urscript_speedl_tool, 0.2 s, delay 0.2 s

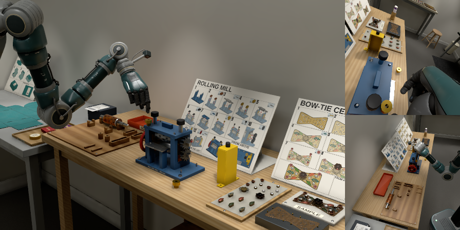R -103 437 1512, 18 98 8, 44 0 -90, 25, tips 15 19 125, 15 75 125, 6 43 74, -10 40 66, -21 39 59. Base. Camera 648, 0 29 96, 100 0 0

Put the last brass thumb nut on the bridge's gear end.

speedl(in_tool([0.003, 0.052, -0.001, 0.00, -0.08, -0.23]), a=5)
rq_move(190)
set_thumb([0.000, 0.000, 0.000])
set_index([0.000, 0.000, 0.000])
set_middle([0.000, 0.000, 0.000])
set_ring([0.000, 0.000, 0.000])
set_little([0.000, 0.000, 0.000])
set_base([0.000, 0.000, 0.00])
